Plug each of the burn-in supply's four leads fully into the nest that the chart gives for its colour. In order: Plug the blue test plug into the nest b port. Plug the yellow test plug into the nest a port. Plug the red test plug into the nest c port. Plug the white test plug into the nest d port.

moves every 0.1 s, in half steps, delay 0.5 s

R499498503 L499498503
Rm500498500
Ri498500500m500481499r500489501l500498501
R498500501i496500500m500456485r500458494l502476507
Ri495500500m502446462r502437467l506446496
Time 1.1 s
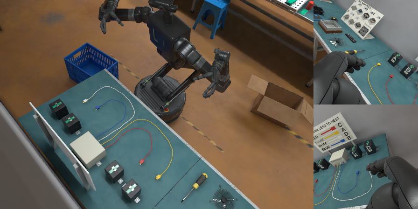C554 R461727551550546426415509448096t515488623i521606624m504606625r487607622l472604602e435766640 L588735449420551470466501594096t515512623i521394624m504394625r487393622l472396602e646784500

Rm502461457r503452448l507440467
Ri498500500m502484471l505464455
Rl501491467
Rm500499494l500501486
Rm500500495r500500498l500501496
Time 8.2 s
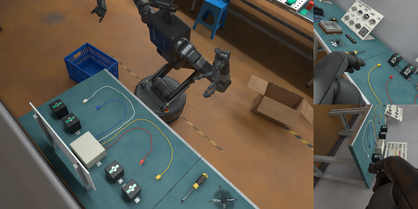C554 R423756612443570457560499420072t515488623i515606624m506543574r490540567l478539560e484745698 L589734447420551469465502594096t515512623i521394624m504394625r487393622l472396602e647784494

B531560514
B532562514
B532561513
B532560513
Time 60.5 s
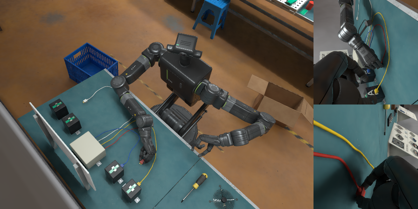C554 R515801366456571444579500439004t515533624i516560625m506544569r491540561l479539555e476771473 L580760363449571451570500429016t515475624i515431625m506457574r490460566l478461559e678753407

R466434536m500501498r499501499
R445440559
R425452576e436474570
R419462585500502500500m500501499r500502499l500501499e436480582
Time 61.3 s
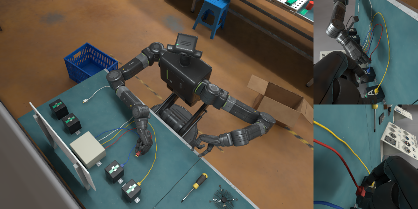C554 R505786376456571444579500439005t515533624i516560625m506545564r490541557l478541551e466764482 L580760363449571451570501429016t515475624i515431625m506457574r490460566l478461559e678753407

R415494586502506499500
R414494584500506500500
R412496585500504500500
R413498582500504500500
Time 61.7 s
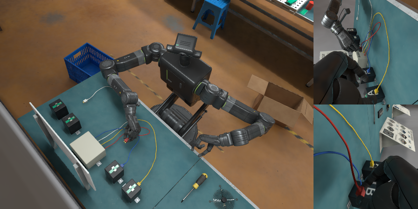C554 R488781393455570445577500436005t515533624i516560625m506546563r490543556l478542551e455762500 L580760363449571451570501429016t515475624i515431625m506457574r490460566l478461559e678754407

R410500579502506499500
R407500577502506499500e501490590
R400500569500506500500e504490581
R395502558500506500500e506494565
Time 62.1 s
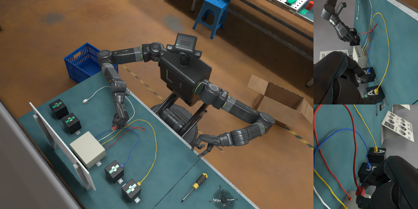C554 R471780410453570447575500434005t515533624i516560625m506546563r490543556l478542550e450762521 L580760364449571451570501429016t515475624i515431625m506457574r490460566l478461559e678754407

R401504542
R414504525501504502500
R432504513501504502500
R449502506
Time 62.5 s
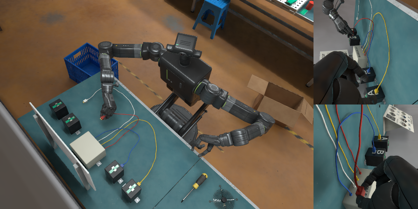C554 R452780425451570449572500431005t515533624i516560625m506546563r490543556l478542550e449760540 L580760364449571451570501429016t515475624i515431625m506457574r490460566l478461559e678754407

R467500504
hold
R497498502
hold
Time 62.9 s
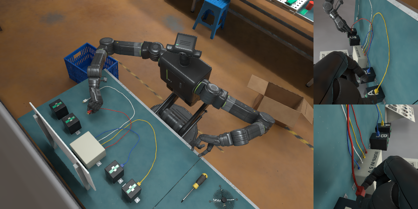C554 R434782431450571450570500429005t515533624i516560625m506546563r490543556l478542550e450761545 L580760364449571451570500429016t515475624i515431625m506457574r490460566l478461559e677754407

hold
hold
hold
R498512501499500498500
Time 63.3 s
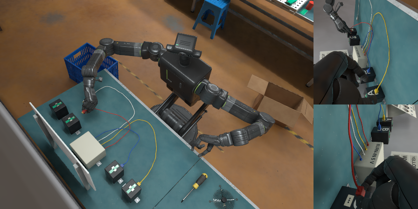C554 R430782431449571451570501429005t515533624i516560625m506546563r490543556l478542550e450761545 L580760364449571451570500429016t515475624i515431625m506457574r490460566l478461559e677754407

R496528500
R493542497
R491542494501502497500
R489534490
R485520488
R486508490
R487500491
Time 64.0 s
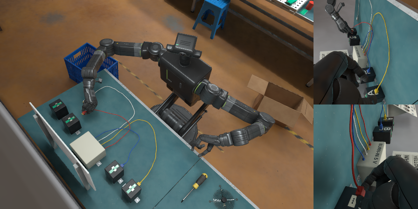C554 R429787431450571450570500429005t515533624i516560625m506546563r490543556l478542550e450763544 L580760364449571451570500429016t515475624i515431625m506457574r490460566l478461559e677754407

hold
R499496498
hold
hold
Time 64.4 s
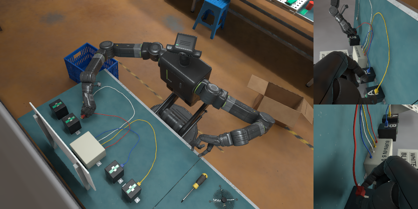C554 R426792428450572451569499428005t515533624i516560625m506546563r490543556l478542550e450766542 L580760364450571451570500429016t515475624i515431625m506457574r490460566l478461559e677754407

hold
hold
hold
R497498499499500498500
R492500495
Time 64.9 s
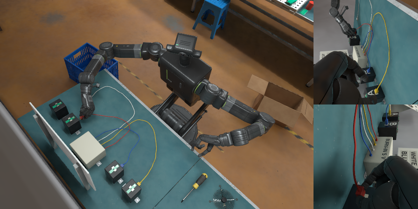C554 R425792427450572451569499428005t515533624i516560625m506546563r490543556l478542550e450766540 L580760364450571451570500429016t515475624i515431625m506457574r490460566l478461559e677754407

R491500494499502498500
R492498495
R496496498
R496496498
R497498499
R497498499
R497498499
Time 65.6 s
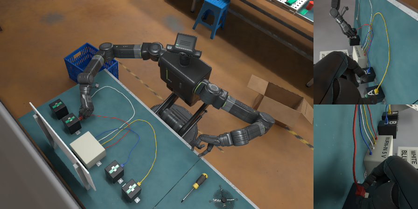C554 R424793426451572451569498428005t515533624i516560625m506546563r490543556l478542550e450766539 L580760363450571451570500429016t515475624i515431625m506457574r490460566l478461559e677754407

R496498498
R494498499
R493500500
R492500498
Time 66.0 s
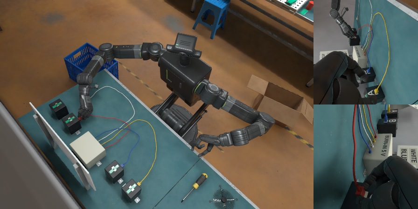C554 R423792425451572451569498427005t515533624i516560625m506546563r490543556l478542550e450767538 L580760364449571451570500429016t515475624i515431625m506457574r490460566l478461559e678754407

Re498494497
hold
R493500500
R493500500498500501500
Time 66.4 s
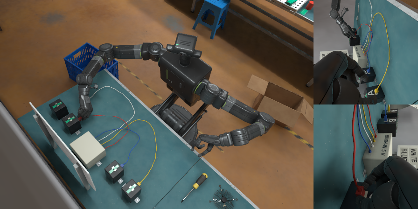C554 R423792425451572451569498428005t516533624i516560625m506546563r490543556l478542550e450767537 L580760364449571451570500429016t515475624i515431625m506457574r490460566l478461559e677754407

hold
hold
hold
Rt502517494i503483493l500500501
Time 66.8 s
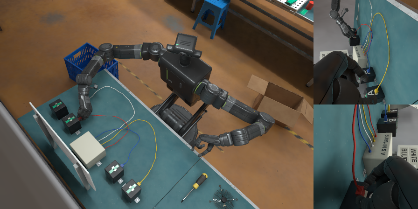C554 R423792425451572451569498428005t516533624i516560625m506546563r490543556l478542550e450766537 L580760364449571451570500429016t515475624i515431625m506457574r490460566l478461559e677754407

Rt503528489i504473488m500499501r500500501
R492500498501500502500t504532485i505469484
Ri504468484r499500500
R491500497501498502500m500500499r500500499
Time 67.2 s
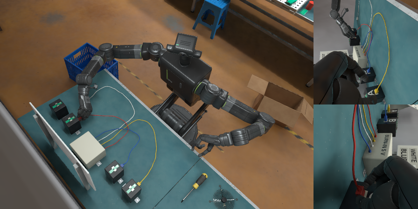C554 R423792425451572451569498428005t516533624i516560625m506546563r490543556l478542550e450766537 L580760364449571451570500429016t515475624i515431625m506457574r490460566l478461559e677754407

Rt503531486
R488500496
hold
hold
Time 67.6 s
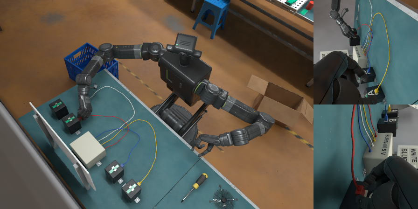C554 R422792424451572451569499428003t517534624i517560625m506545564r490543557l478542551e450766537 L580760364449571451570500429016t515475624i515431625m506457574r490460566l478461559e677754407

hold
R489502498499498503500
R488502496
R488502496502496503500
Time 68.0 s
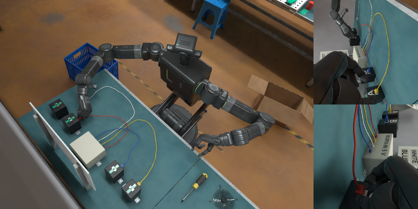C554 R422792424451572451570499429003t517534624i517561625m506545563r490543556l478542551e450766536 L580760364449571451570500429016t515475624i515431625m506457574r490460566l478461559e677754407

R487500494
hold
R487502494
R486502493
Rt501530486l501500499
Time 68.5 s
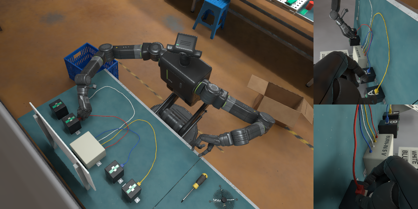C554 R422792424451572450571500430003t517534624i517561625m506545563r490543556l478542551e450766535 L580760364449571451570500429016t515475624i515431625m506457574r490460566l478461559e677754407

R486502493
R488502496
hold
R488502496497502499500
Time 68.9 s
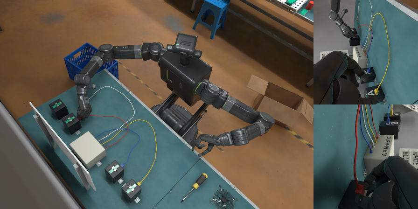C554 R422792424452572450572501431003t518534624i517560625m506545563r490543556l478542551e450766534 L580760364449571451570500429016t515475624i515431625m506457574r490460566l478461559e677754407

R490502495497504499500
hold
R493500497497504499500
R496500500497504499500
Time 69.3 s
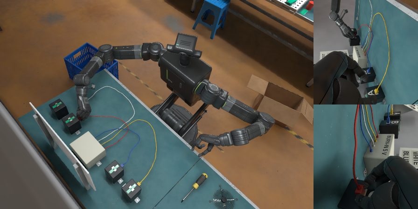C554 R421792423452572450572501431003t518534624i517561625m506545563r490543556l478542551e450766534 L580760364449571451570500429016t515475624i515431625m506457574r490460566l478461559e677754407

R499500503497504499500
R502498503497504499500
R502498503
R503498505t502530487i506467483
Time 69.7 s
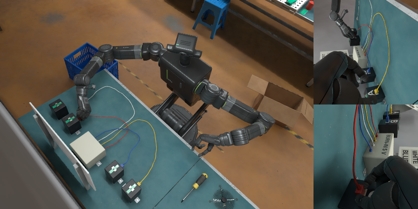C554 R421792423452572450571500430003t517534624i517560625m506545563r490543556l478542551e450766534 L580760364449571451570500429016t515475624i515431625m506457574r490460566l478461559e677754407

hold
hold
hold
Rt501516494i503482493
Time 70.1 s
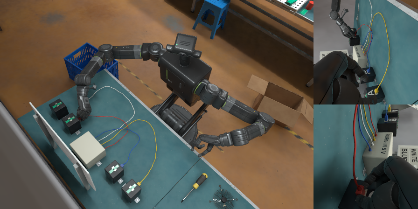C554 R421792423451572450570498428003t516534624i516560625m506545563r490543556l478542551e450766536 L580760363450571451570500429016t515475624i515431625m506457574r490460566l478461559e677754407

R501496502t500501500i500500501
Rt500499500i500501500
Rt500499500i500501500
R503492505t500499499i500501499
R509484511t500498499i500502499
R519470521t501492500i500507500m500499504r500500503l500499503
